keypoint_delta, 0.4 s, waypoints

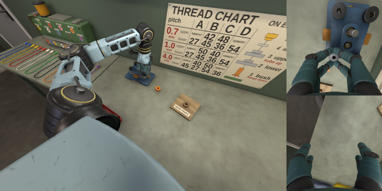R 405 246 -36, -1 100 -1, -4 1 100, 112, tips 19 -66 131, 19 66 131, -19 66 131, -19 -66 131. L 6 430 509, 0 100 0, 40 0 92, 0, tips 19 4 130, 19 -7 131, -19 -7 130, -19 4 131. Base. Head 47 52. Camera 515, 0 79 61, 100 0 0

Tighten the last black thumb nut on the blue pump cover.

R499500500i500500500m500500500r500500500 L497499499513501482489501519t500491495i500515492m500514493r500485492 B500500500
